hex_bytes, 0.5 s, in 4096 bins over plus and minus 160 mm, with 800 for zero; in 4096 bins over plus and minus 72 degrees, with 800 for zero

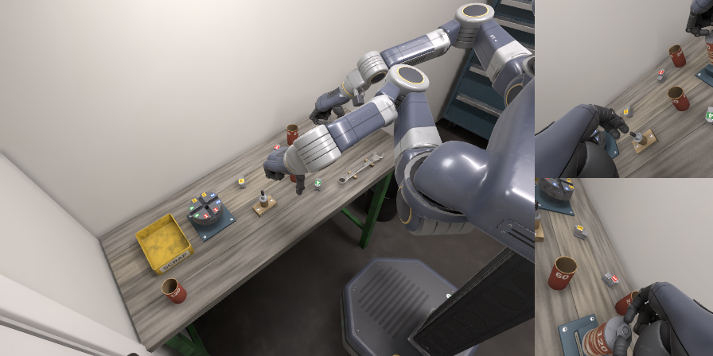R 136 663 773, 0 100 1, -97 0 24, 10, tips 18 29 107, 18 65 107, 6 43 75, -10 40 66, -21 39 59. L -1 585 480, 0 100 0, 58 0 -81, 65, tips 15 -7 124, 24 -87 125, 6 -87 125, -9 -40 66, -22 -39 60. Base. Camera 800, -7 76 64, 100 9 0

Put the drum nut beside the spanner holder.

8008008007FD80180DF6B7FC8437FF8067CC8048008008008008008008008008007FF800800800800800520800800800800800800800800800800800800800800800800800800
